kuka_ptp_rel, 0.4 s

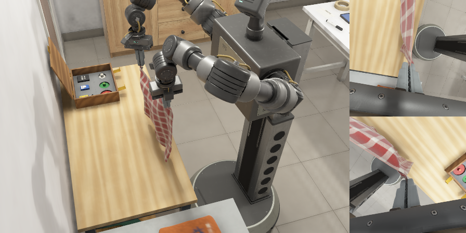R joints 134 42 -113 124 -68 33 -56, 430 -238 1142, -1 16 -99, 77 -63 -11, 3. L joints 129 17 -104 111 -62 37 -84, 431 59 1159, -8 -16 -98, -99 10 7, 2. Torso joints 750. Base. Camera 802 1008 2111, -28 -65 -71, -92 39 1

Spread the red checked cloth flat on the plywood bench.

R: PTP_REL {A1 5.21, A2 6.05, A3 4.93, A4 11.49, A5 2.92, A6 9.97, A7 11.63}
R: GRIP(5.4)
L: PTP_REL {A1 -0.52, A2 3.89, A3 6.55, A4 10.91, A5 2.78, A6 2.33, A7 12.10}
L: GRIP(0.2)
SET_torso({t1 1.2})
